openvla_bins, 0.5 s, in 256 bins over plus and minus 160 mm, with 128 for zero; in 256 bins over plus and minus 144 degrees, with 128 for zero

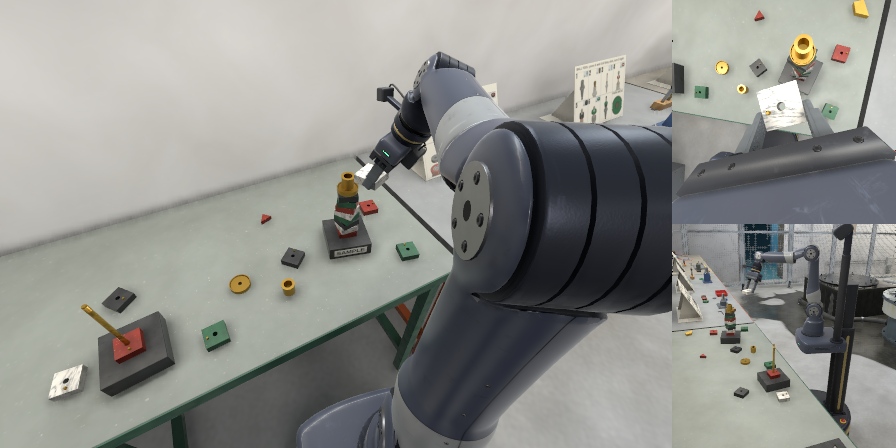R 86 -102 615, -32 46 83, 62 -56 55, 54. Base. Camera 705, 0 -71 -70

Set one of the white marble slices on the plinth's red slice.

67 138 42 127 119 117 102 128 128 128
